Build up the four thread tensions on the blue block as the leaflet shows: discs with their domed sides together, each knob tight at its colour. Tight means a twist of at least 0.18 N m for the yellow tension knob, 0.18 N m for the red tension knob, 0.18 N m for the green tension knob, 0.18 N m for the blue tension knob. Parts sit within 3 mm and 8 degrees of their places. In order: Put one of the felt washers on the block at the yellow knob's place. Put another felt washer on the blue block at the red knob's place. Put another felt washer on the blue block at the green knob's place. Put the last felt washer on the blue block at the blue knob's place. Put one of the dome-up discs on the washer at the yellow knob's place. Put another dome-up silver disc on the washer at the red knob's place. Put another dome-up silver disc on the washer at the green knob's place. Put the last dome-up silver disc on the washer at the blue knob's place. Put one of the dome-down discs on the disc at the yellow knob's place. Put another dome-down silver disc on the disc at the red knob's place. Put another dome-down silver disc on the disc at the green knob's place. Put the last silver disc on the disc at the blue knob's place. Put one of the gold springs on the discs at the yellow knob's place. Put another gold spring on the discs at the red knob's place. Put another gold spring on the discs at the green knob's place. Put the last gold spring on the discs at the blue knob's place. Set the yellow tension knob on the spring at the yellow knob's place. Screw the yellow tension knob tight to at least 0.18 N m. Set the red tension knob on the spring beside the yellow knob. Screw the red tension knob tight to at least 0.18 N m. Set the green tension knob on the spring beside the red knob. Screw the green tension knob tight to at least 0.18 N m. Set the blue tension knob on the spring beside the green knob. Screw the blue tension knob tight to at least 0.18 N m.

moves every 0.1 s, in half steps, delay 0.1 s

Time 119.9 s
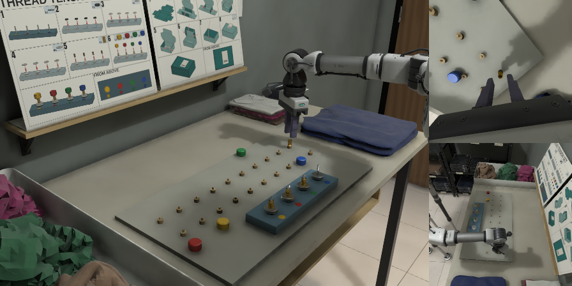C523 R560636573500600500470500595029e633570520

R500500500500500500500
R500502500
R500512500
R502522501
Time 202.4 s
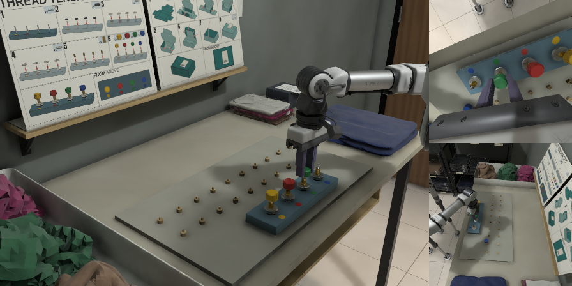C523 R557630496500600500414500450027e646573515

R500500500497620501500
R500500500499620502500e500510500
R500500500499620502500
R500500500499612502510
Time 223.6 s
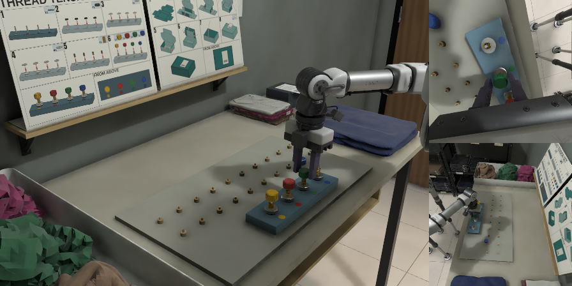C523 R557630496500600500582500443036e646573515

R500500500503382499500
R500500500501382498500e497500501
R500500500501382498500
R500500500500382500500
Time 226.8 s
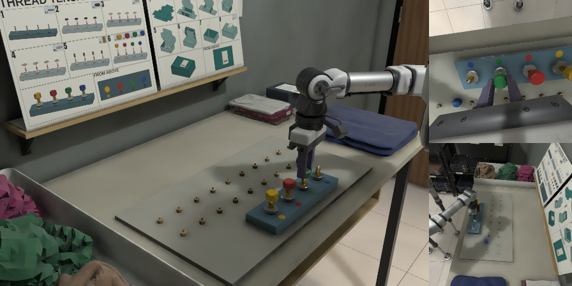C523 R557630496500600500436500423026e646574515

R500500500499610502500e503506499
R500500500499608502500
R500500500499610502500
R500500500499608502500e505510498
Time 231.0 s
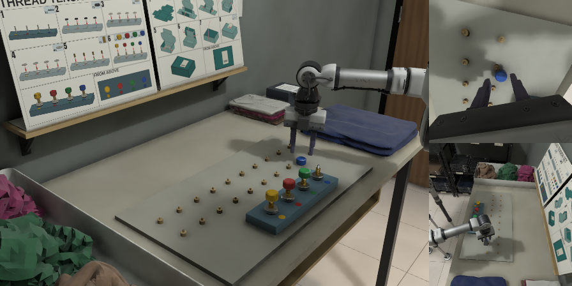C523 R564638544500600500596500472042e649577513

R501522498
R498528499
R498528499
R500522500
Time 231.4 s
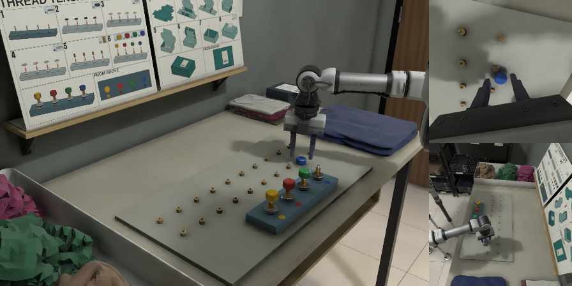C523 R564643544500600500596500472042e649580513

R502514501500500500477
R500508500
hold
hold
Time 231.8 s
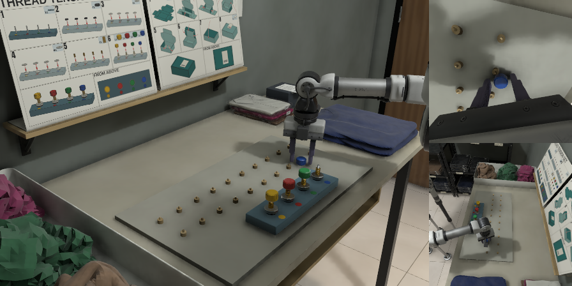C523 R564645544500600500596500472041e649581513

hold
hold
hold
hold
R502488496500484500490
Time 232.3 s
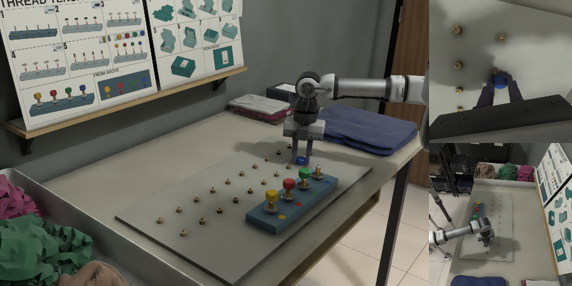C523 R564645544500600500596500472026e649581513

R503472490500466500500
R505458469500444500500
R506450445500426500500
R509448428501418498500e524472488
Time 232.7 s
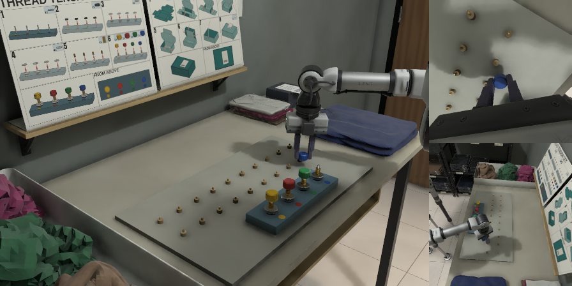C523 R565639539500600500600500503026e651577512

R513450419501418498500e525476486
R512456416498418499500e524482485
R511464418498418499500
R509476426498418499500
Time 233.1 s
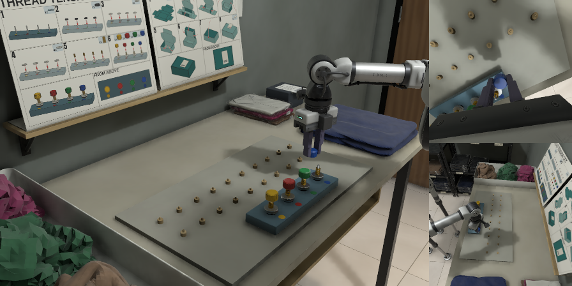C523 R567628522500600500580500561026e657572509

R509488439499422497500
R504498462500442500500
R502508479500464500500
R500508491500484500500
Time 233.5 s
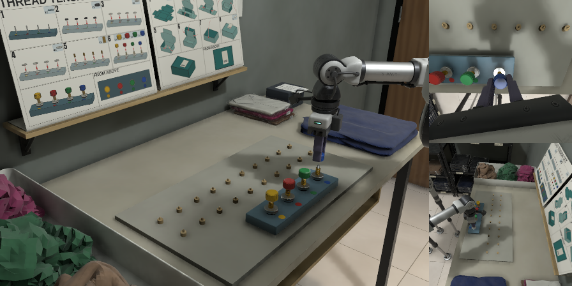C523 R569627510500600500539500592026e660570507

hold
hold
R502504501
R502508501
R500510500
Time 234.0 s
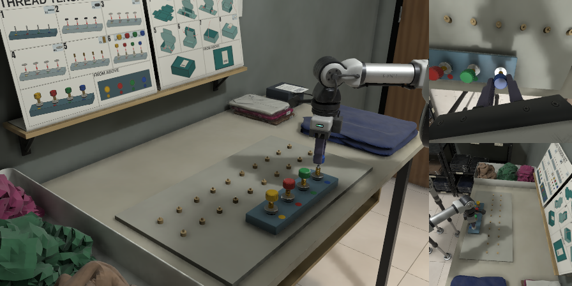C523 R569627510500600500537500593026e660571507

R500512500
R500510500
R500508500
hold
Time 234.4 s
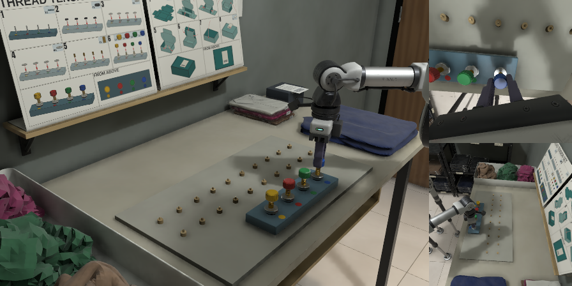C523 R569629510500600500537500593026e660572507

hold
R500502500500548500500
R500502500500598500500
R500500500500618500500
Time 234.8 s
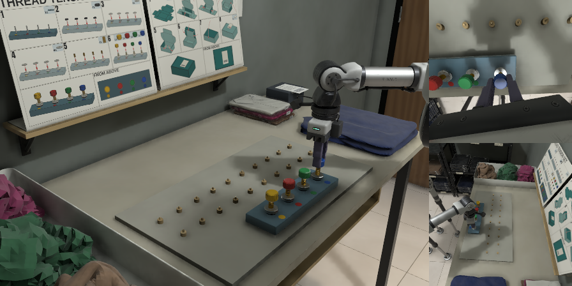C523 R569629510500600500558500581026e660572507

R499500502499620502500e503508499
R500500500499620502500
R500500500499620502500
R502500501499620502500
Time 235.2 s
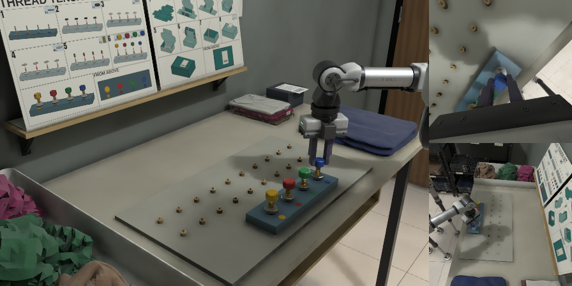C523 R569630510501600500600499495026e659572507

R502500501499620502500e506512497
R502500501501620503500
R502500501501620503500
R502500501501620503500
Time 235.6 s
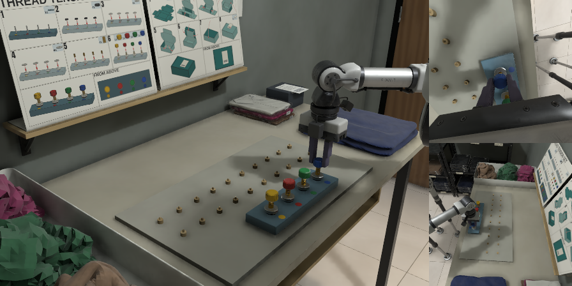C523 R569630510501600500558499419026e659573507

R502500501501620503500e502510496
R502500501501620503500
R502500501501620503500
R502500501502620501500
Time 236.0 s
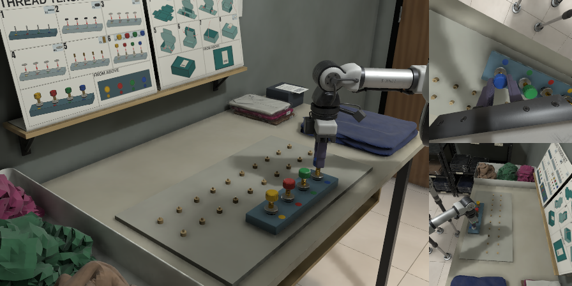C523 R569630510500600499473499404026e660574507

R502500501500620500500e503508499
R501500498500620500500
R501500498500620500500
R501500498499620502500e504508497
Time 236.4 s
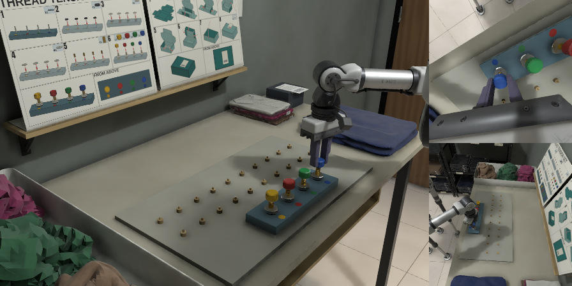C523 R569630510500600500408500461026e660575507

R500500500499620502500
R500500500499620502500
R500500500499620502500e498508499
R500500500499620502500
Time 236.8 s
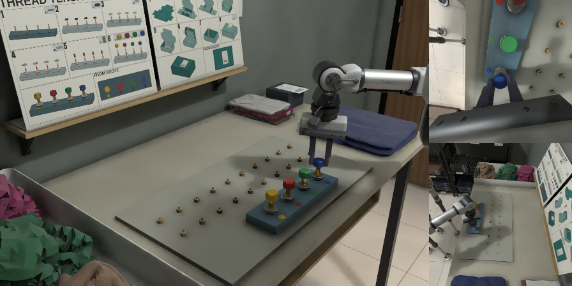C523 R569630510500600500407500537026e659576507

R500500500499612502510
R500500500501570503500
hold
R500500500500504500500
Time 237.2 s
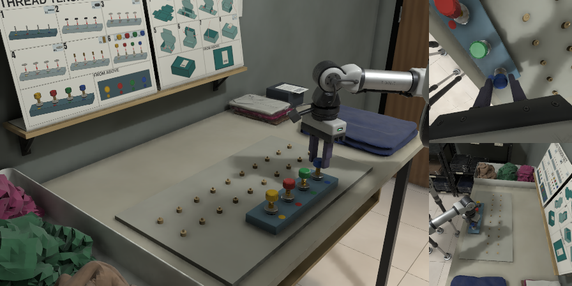C523 R569630510500600500448500586036e659577507

R500500500500492500500e503508499
R500502500500450500500e498506499
R500500500500406500500
R500500500500384500500
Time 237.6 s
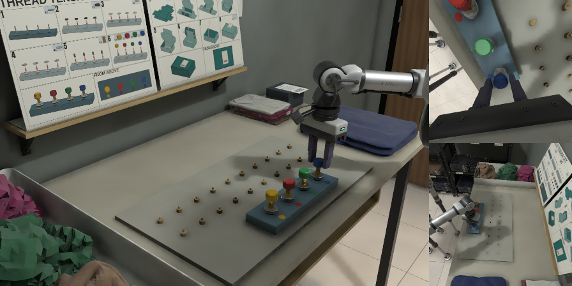C523 R569630510500600500429500570036e659578507

R500500500501380498500
R500500500501380498500e499496502
R500500500500380500500
R500500500500382500500
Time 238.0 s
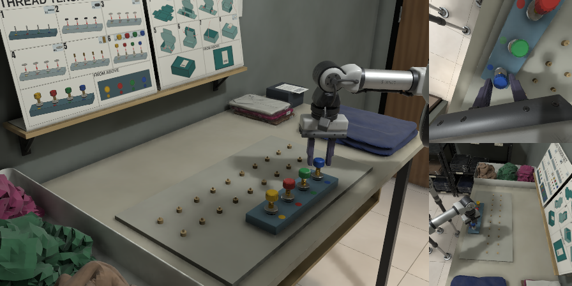C523 R569630510500600500401500489036e659576507

R500500500501382498500
R500500500501380498500e497498501
R500500500500380500500
R500500500500380500500
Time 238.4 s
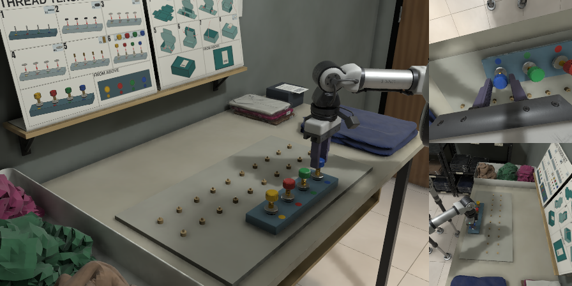C523 R569630510500600500456500410036e659574507

R500500500500380500500
R500500500500380500500e503500499
R500500500501382498500
R500498500501380498500
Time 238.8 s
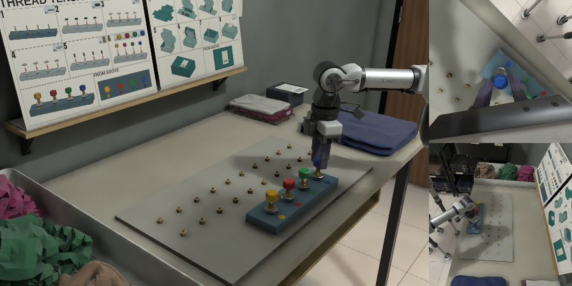C523 R569630510500600500542500409036e660573507

R500498500500380500500
R500502500500380500500
R500502500500380500500e498504499
R500500500501380498500
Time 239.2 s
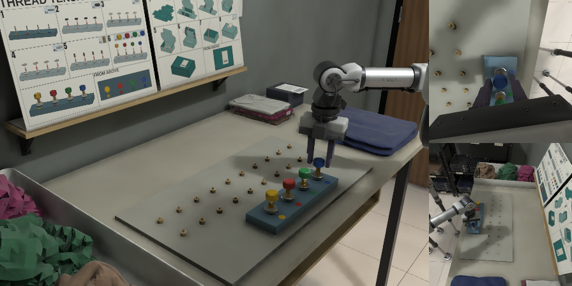C523 R569630510500600500597500477036e660573507

R500500500501382498500
R500500500501382498500e502502501
R500500500500380500500
R500500500500380500500
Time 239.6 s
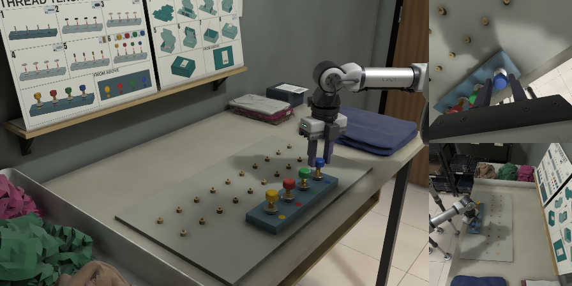C523 R569630510500600500586500552036e660572507

R500498500501388498482
R500500500501430498500
R500502500500474500500
hold
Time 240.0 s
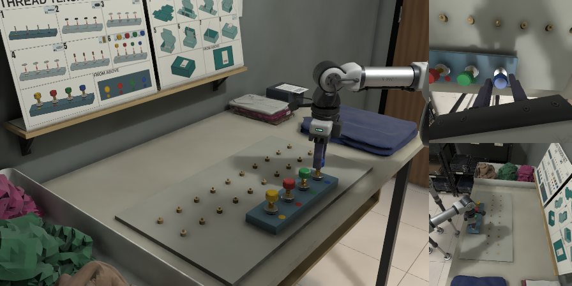C523 R569630510500600500537500593036e660571507

R500500500
hold
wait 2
R500500500500550500500
R500498500500600500500e497508501
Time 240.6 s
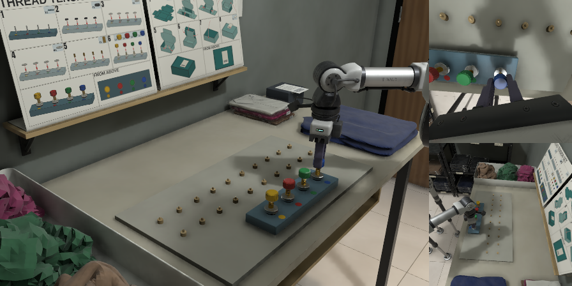C523 R569630510500600500536500593027e660571507

R500498500499618502500
R500498500499620502500
R500498500499620502500
R500498500499620502500
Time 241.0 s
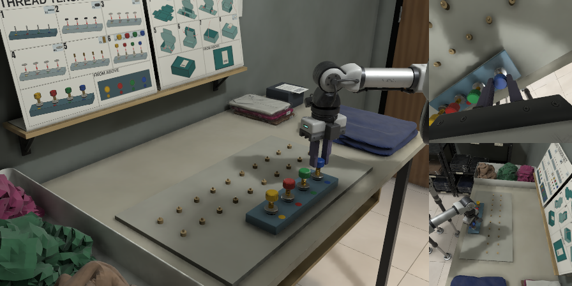C523 R569630510500600500596500527027e659572507

R500498500499620502500
R500498500499620502500
R500498500501620503500e501510498
R502500501501620503500
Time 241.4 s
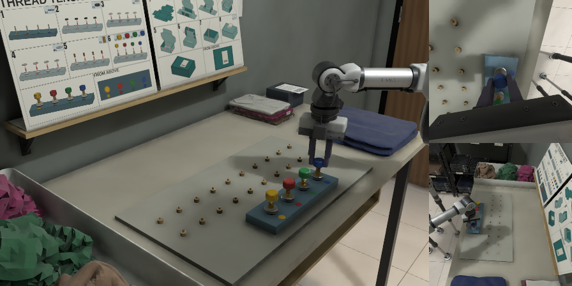C523 R569630510501600500582499442027e659573507

R502498501501620503500
R502498501501620503500
R502498501502620501500
R502498501500620500500e500508500
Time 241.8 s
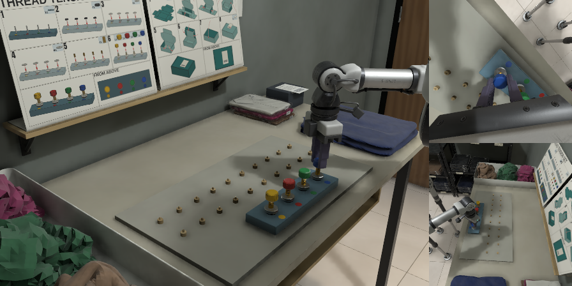C523 R569630510500600500517500401027e660574507

R502500501500618500500
R502500501500618500500
R502498501500620500500e503506499
R500498500500620500500
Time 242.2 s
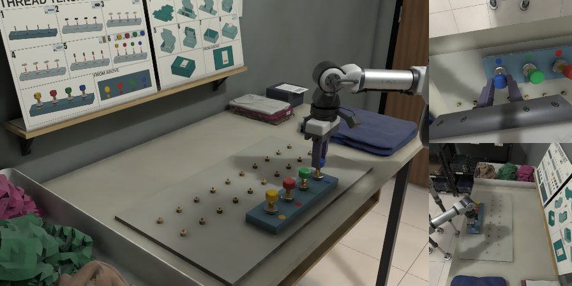C523 R569630510500600500434500425027e659575507

R500498500499620502500
R500498500501620503500
R500500500501620503500e504508497
R500500500499620502500
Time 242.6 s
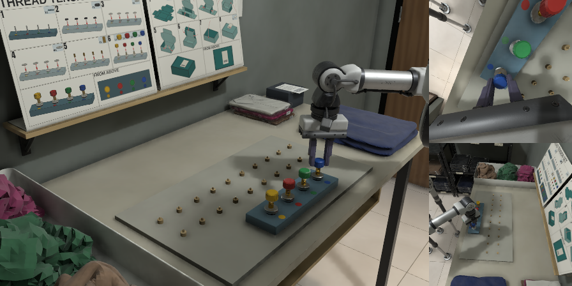C523 R569630510500600500400500505027e659576507

R500500500499620502500e501514498
R500500500499612502510
R500500500499570502509
hold
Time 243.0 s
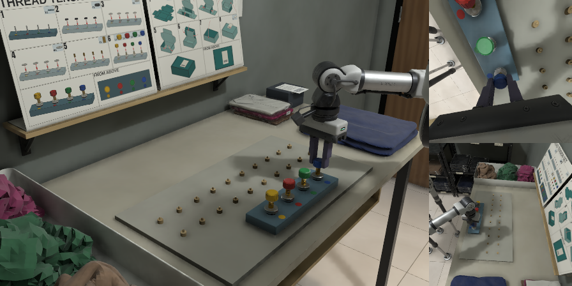C523 R569630510501600500439501579027e659578507

R500500500502504501500
hold
hold
R500500500500490500500
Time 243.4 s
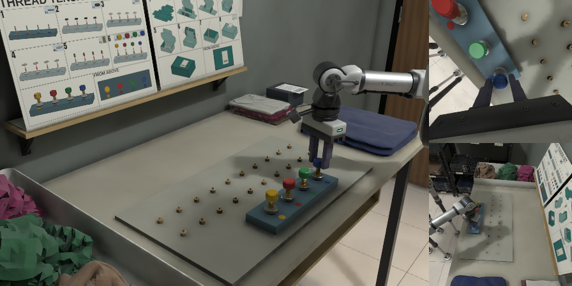C523 R569630510500600501449500586036e659578507

R500500500498450499500
R500500500498406499500
R500500500500386500500e503496499
R500500500502382501500
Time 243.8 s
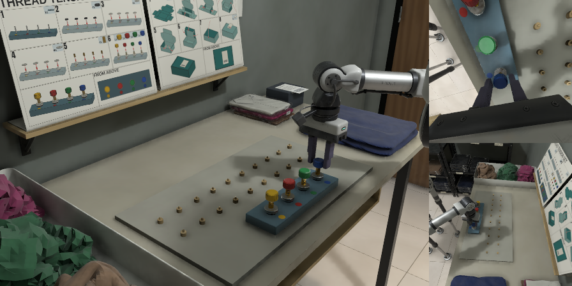C523 R569630510500600500422500562036e659577507

R500498500503380499500
R500498500501380498500e502494501
R500500500501380498500
R500502500500380500500
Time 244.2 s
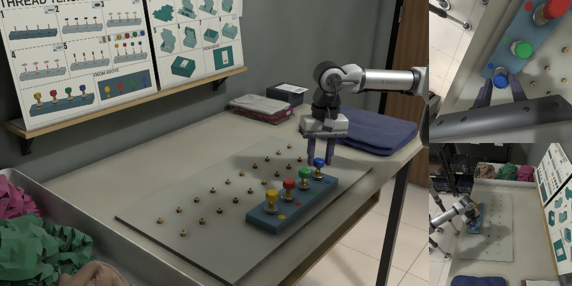C523 R569630510500600500402500478036e660575507

R500500500500380500500
R500500500501380498500e497498501
R500500500501380498500
R498500499500380500500
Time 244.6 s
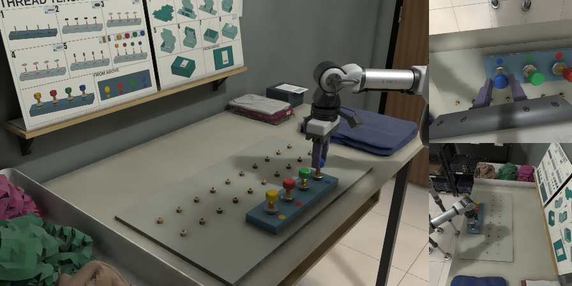C523 R569630510500600500467500406036e659574507

R500500500500382500500e503498499
R500500500501382498500
R500500500501380498500
R500498500500380500500e498498499
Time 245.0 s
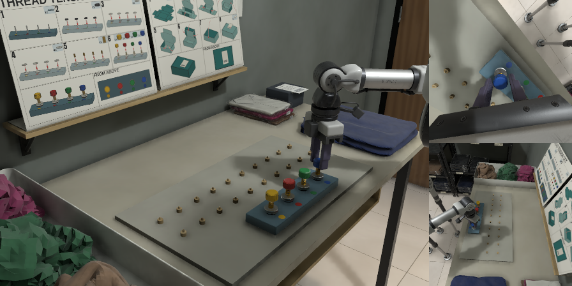C523 R569630510500600500542500409036e660573507

R500500500500380500500
R500500500500380500500
R500500500501380498500e502500501
R500500500501380498500
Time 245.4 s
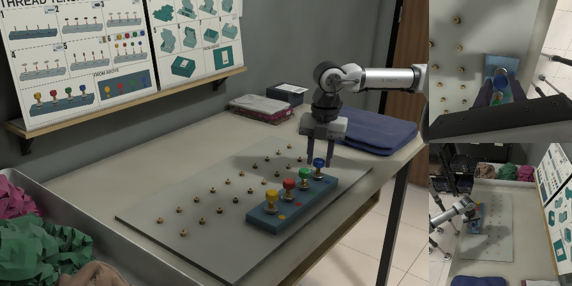C523 R569630510500600500599500488036e660572507

R500500500501380498500
R500500500500382500500
R500500500500382500500
R500500500501388498483e502498501
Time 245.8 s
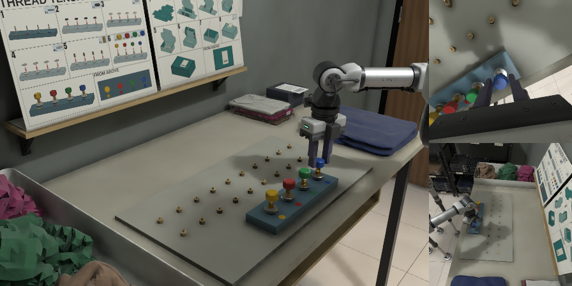C523 R569630510500600500572500569036e660571507

R500500500501430498500
R500500500500474500500
hold
hold
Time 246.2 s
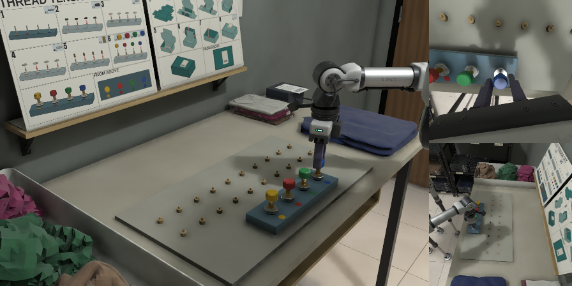C523 R569630510500600500536500593027e660571507

hold
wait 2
R500500500500550500500
R500500500500600500500
R500500500499618502500
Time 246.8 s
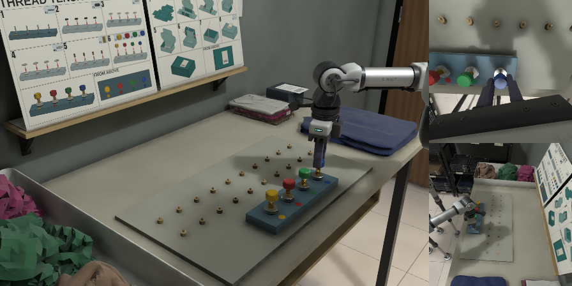C523 R569630510500600500549500587027e660571507

R500500500499620502500
R500500500499620502500
R500500500499620502500
R500500500499620502500
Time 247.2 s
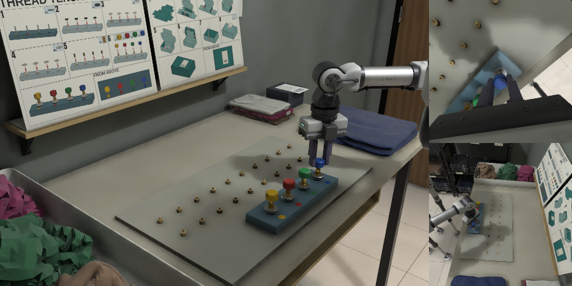C523 R569630510501600500599499516027e659570507

R500500500500620504500e507528495
R500500500501620503500
R500500500501620503500
R500500500501618503500e504510497
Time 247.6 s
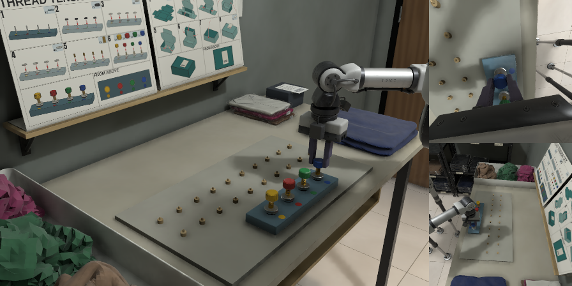C523 R569630510501600500567499425027e659573507

R500500500501618503500
R500500500501620503500
R500500500499620502500
R500500500499620502500e501508498
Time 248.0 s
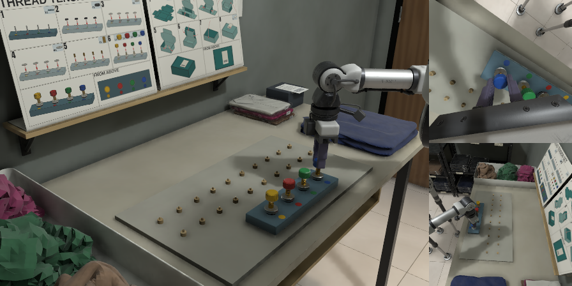C523 R569630510500600500484500401027e660574507

R500500500500620500500
R500500500499620502500
R500500500499620502500e498510499
R500500500499620502500
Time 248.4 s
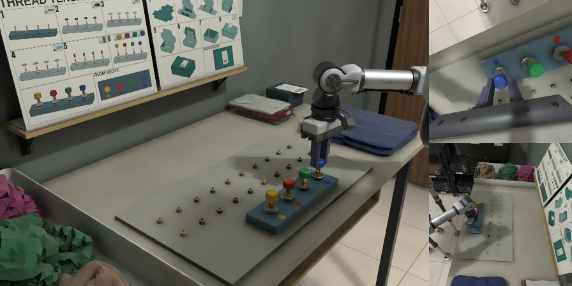C523 R569630510500600500419500441027e659575507

R500500500499620502500
R500500500499620502500
R500500500499620502500e501516498
R500500500501620503500
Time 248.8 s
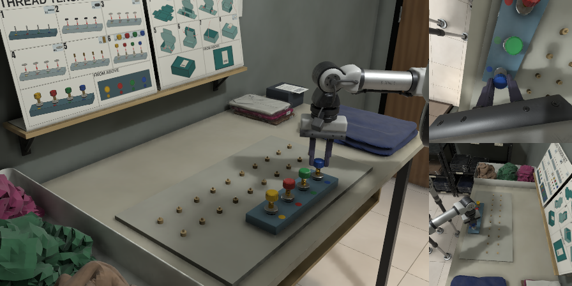C523 R569630510501600500404501527027e659576507

R500500500501612503510
R500500500501570503509
hold
hold
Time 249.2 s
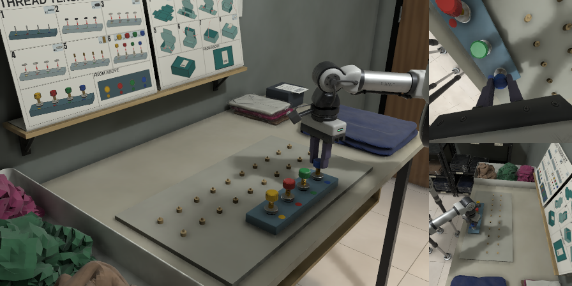C523 R569630510501600500447500585027e659578507

hold
R500500500500500500500
R500500500500492500500
R500500500500450500500
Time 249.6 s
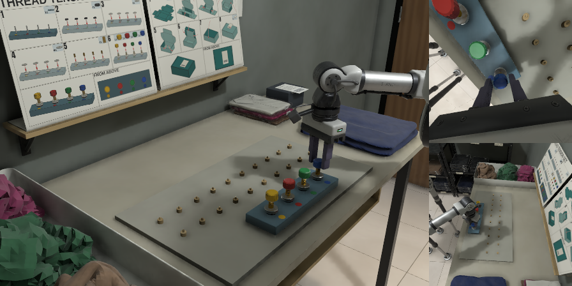C523 R569630510500600500448500586036e659578507

R500500500500406500500
R500500500500386500500e503496499
R500500500501382498500
R500500500501380498500
